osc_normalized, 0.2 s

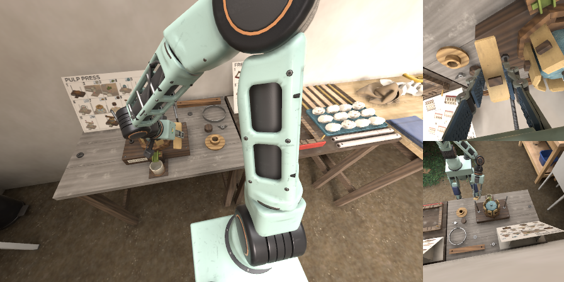R 450 190 173, 53 -25 -81, 31 95 -9, 35. Base. Camera -5 121 668, 62 -12 -78, -19 -98 0

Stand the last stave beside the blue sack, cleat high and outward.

[-0.086, 0.283, 0.093, -0.063, -0.253, -0.060, 0.61, 0.000, 0.000, 0.000]
